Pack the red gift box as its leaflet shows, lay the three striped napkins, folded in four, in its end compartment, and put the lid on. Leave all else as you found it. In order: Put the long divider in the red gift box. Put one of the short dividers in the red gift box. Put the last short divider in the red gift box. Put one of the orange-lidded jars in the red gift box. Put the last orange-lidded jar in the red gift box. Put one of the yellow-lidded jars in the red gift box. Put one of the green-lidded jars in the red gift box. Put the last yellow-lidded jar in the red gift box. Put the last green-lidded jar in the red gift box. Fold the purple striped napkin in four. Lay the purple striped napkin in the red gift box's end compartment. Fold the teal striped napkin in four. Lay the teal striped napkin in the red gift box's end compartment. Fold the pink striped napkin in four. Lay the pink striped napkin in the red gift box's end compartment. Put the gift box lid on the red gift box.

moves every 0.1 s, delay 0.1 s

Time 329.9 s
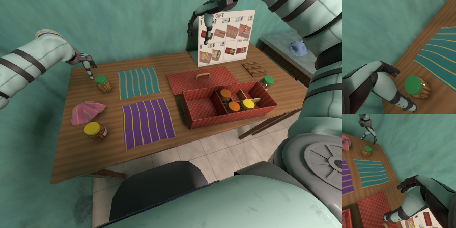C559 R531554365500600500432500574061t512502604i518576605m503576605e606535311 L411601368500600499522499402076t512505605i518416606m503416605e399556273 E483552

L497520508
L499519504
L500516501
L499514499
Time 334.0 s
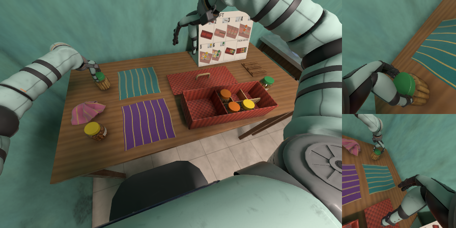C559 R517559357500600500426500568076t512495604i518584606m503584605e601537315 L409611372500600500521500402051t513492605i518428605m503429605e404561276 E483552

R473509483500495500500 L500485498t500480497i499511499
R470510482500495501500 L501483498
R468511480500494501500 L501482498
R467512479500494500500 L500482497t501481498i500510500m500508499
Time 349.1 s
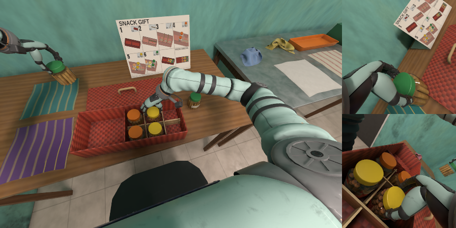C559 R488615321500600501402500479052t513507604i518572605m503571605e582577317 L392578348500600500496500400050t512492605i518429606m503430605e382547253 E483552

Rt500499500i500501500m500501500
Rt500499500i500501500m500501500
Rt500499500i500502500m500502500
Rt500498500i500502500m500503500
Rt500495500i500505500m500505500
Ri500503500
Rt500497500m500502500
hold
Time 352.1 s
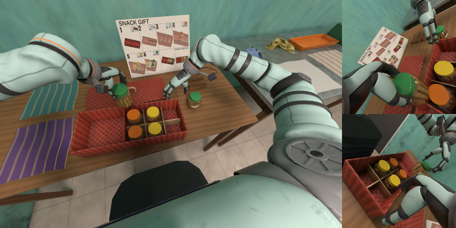C559 R515598334499600500407500462074t513496604i518582605m503583605e601563314 L462582323500600500469500405050t512492605i518429606m503429605e390546264 E483552

R522503510500496499500 L541502483500505500500
R521506509500496499500 L541502483500505499500
R520507509500496500500 L541502484500505499500
R521507509500496500500 L541502484500505500500t502479497i499511499
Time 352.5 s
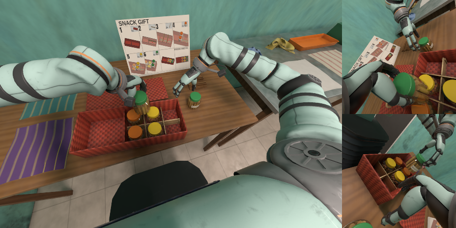C559 R525600339499600500410500456074t513496604i518582605m503583605e605563311 L480584316500600500462500407050t512492605i518429606m503429605e400546274 E483552

R520508509500496499500 L539503484500504500500
R518507508501497499500 L537502484500504499500
R516506507501497500500 L533501486500504499500
R514505506500497500500 L528501487500504499500
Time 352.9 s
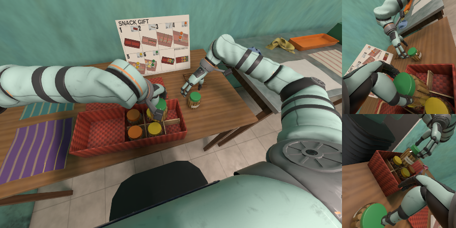C559 R534604344499600500413499451074t513496604i518582605m503583605e607563309 L498586310500600500456500410051t512492605i518429606m503429605e413545283 E483552

R511503504500498499500 L523501489500503500500e521505509
R509503503501498499500 L519501492500502500500
R507502502 L514499493500502499500
R505500502500499500500 L510499494
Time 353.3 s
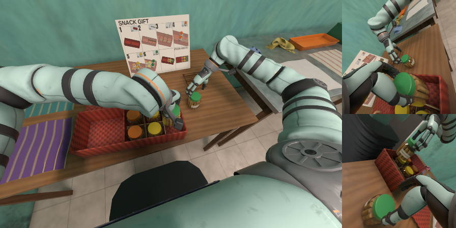C559 R540606347499600500415500448074t513496604i518582605m503583605e608564308 L510587306500600500452500412051t512492605i518429606m503429605e424546288 E483552

R502499500
hold
L499498499
hold
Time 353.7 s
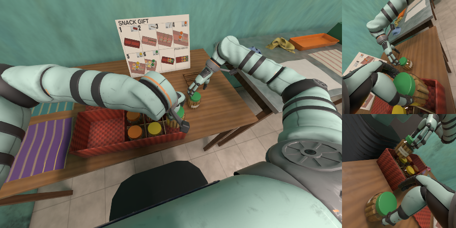C559 R541607347499600500415500447074t513496604i518582605m503583605e608564308 L512587304500600500451500413051t512492605i518429606m503429605e426546289 E483552

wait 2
L499498498
R498498498 L498498498
Lt501480497
R499498499
hold
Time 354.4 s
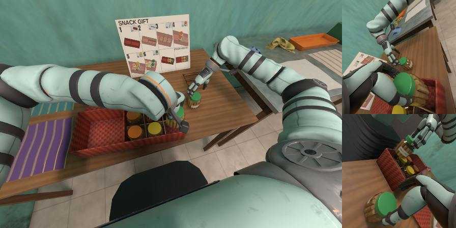C559 R541607347499600500415500447074t513496604i518582605m503583605e608564308 L512587304500600500451500413051t512492605i518429606m503430605e426546289 E483552

hold
R500500498 L499502499t501481498i500510500
R499501498 L499505499t501482498m500508499
R499502499 L499507498t501483498
R499502499 L500510498t501482498
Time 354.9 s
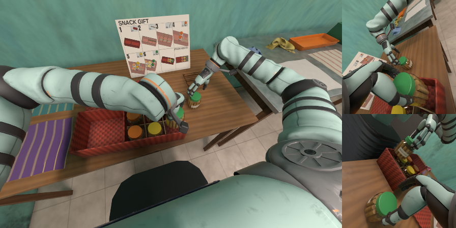C559 R541607347499600500415500447074t513496604i518582605m503583605e608564308 L512589305500600500451500413051t512492604i518428606m503430605e425547289 E483552

R499503499 L500512499t501480497i499511499m501509498
R500503499 L499513499t501479497i499512499
R500503498 L499513498
R499504498 L499513498
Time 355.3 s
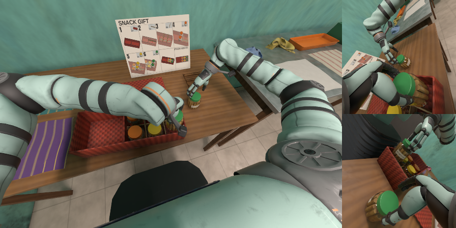C559 R541609347499600500415499447074t513496604i518582605m503583605e607565308 L512595305500600500451500413051t512492604i518429606m504430605e425552288 E483552

R499504499 L499514499t501480497
R500504499 L500514499500501500500
R500504499 L500515498
R499504499 L499515498t501481497i500510499
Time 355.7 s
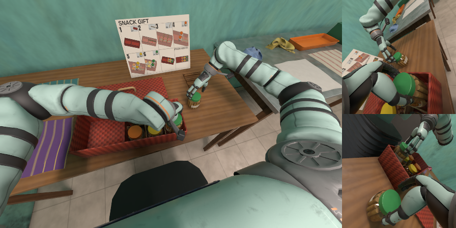C559 R541612347499600500415500447074t513496604i518582605m503583605e607566308 L512602305500600500450500413051t512492604i518429606m504430605e425557288 E483552

R499504499 L499514499
R499504499500501499500 L500513499
R500503498 L500512498t501482498i499509499m500508498
R500503498 L499510498t501484499i499508500m500507499
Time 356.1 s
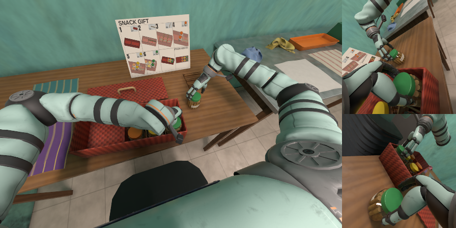C559 R541615348500600500415500448074t513496604i518582605m503583605e607568308 L512609305500600500450500413051t512492604i518429606m504430605e425563286 E483552

R499502499 L499508499t501485499
R499501499 L499507499t501486499i500507500
R499501499 L499505499t501484499i500509500
L499503499t501479497i499511499m500509498
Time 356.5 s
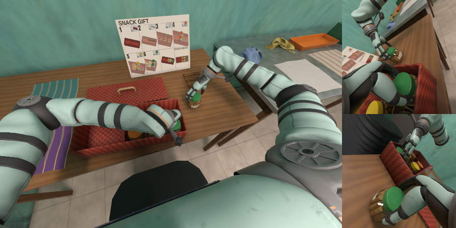C559 R541616348500600500415500448074t513496604i518582605m503583605e606569307 L512614304500600500450500413051t513493604i518428606m503430605e425566285 E483552

Lt501478497i499512499
L500499498t502476496i499514499m500510498
hold
Lt501477497i500513499
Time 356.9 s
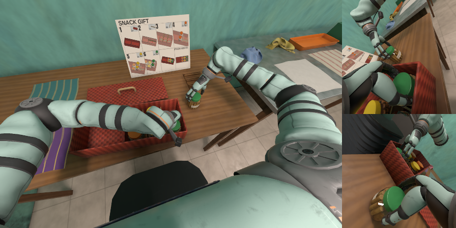C559 R541617348500600500415500448074t513496604i518582605m503583605e606569307 L512615304500600500450500413050t513492604i518429606m503430605e425567285 E483552

Rt500503500i500498500m500497500 L499499499t501483498i500510499m501507499
Rt500509500i500492500m500491500 Lt500494500i500503500m500503500
Rt500512500i500489500m500488500 Lt500501500i500499500m500499500
Rt500510500i500489500m500489500 Lt500501500i500499500m500499500
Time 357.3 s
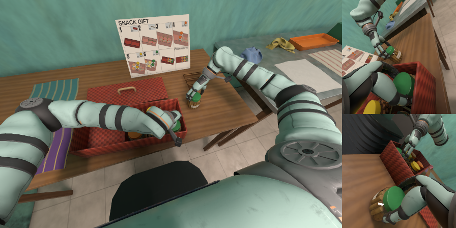C559 R541617348500600500415500448063t513502605i518577606m503577605e606569307 L512615305500600500450500413052t513493605i518428606m503429605e425567285 E483552

Ri500497500m500498500 Lt500501500i500498500m500498500
Rt501514500i500493500m500497500 Lt500502500i500498500m500498500
Rt501523497i499487499m500494499 Lt500505500i500495500m500495500
Rt501524497i499486499m500493499 Li500496500m500496500
Rt501524495i499483498m500490498 Lt500502500i500499500
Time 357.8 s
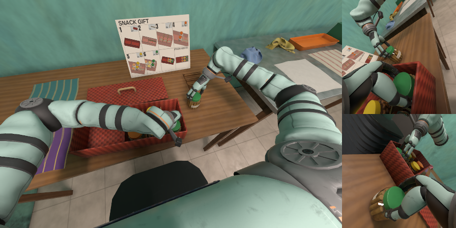C559 R541617348500600500415500448051t513508605i518572606m503572605e606569307 L512615305500600500450500413058t513496605i518425606m503426605e425567285 E483552

Rt501524495i500482498m501489498
hold
Rt501524496i500483498m501490499
Rt501522497i499485499m500491499
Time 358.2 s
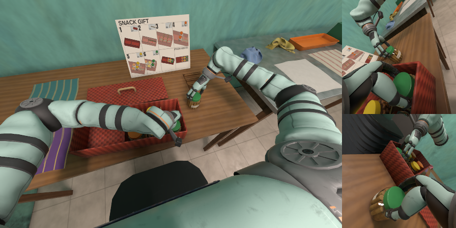C559 R541617348500600500415500448050t513509604i518571605m503572605e606569307 L512615304500600500450500413062t513498605i518423606m503424605e425567285 E483552

Rt501519498i499488499m500492499
Rt501516498i499490499m500494499
Rt501514498i499491499 L500497499
R500494499t501514499 L500493499
R500490498t501515499 L499487499
R499485498t501517498i499490499 L499481498
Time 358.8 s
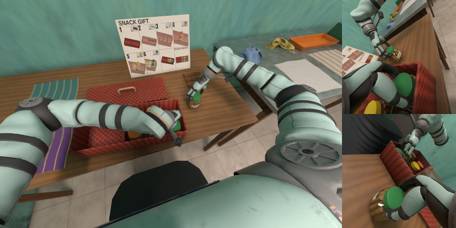C559 R541616348500600500415500448051t513508604i518571605m503572605e607569307 L512614305500600500450500413062t513498605i518423606m503424605e425567285 E483552

R499481499t501520497i499488499m501493499 L499477498
R499478499t501522497i500487499 L494474499
R499476498i500487499 L488472499
R498474498500499500500t501521497 L478476499
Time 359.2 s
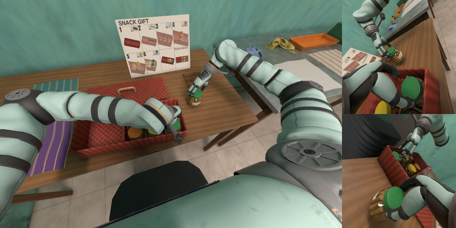C559 R541609348500600500415500448051t513508604i518571605m503571605e607565308 L511605305500600500450500413062t513498605i518424606m503424605e424560287 E483552

R496472497500498500500 L469482500500501500500
R494471495500497500500t501519498i499488499m500493499 L464486500
R491473493500496500500 L463489499500501501500
R488475491500494500500 L463490499
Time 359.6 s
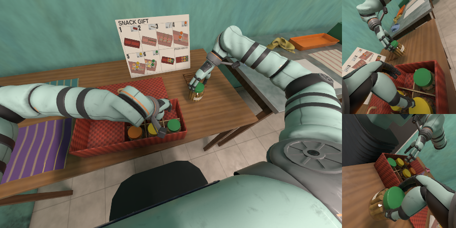C559 R540597347500600500416500445051t513508604i518571605m504571605e607559309 L499597305501600500449500414062t513498605i518424606m503424605e412554282 E483552

R486477489500493500500t502517498i499489499m500494499 L463490499500501500500
R484480488500493500500t502518498 L464492498500502500500
R481484486500492500500t502519498m500493499 L463494496500502501500
R478490485499491500500i500488499 L462496495500502501500
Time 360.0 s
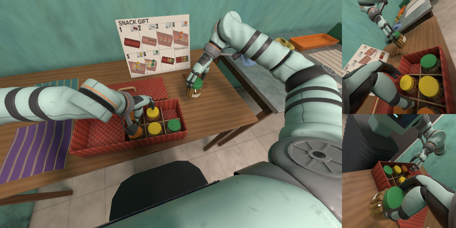C559 R534588343500600501422501437051t513508604i518571605m503571605e604555312 L483593305500600501447501415062t513498605i518424606m503424605e396551271 E483552

R477495484499491500500 L462496495500503500500
R477498483500491500500t500520497 L463497495499503500500
R478500483500491500500 L463497495500503500500
R478501484500491501500 L463497494500503500500
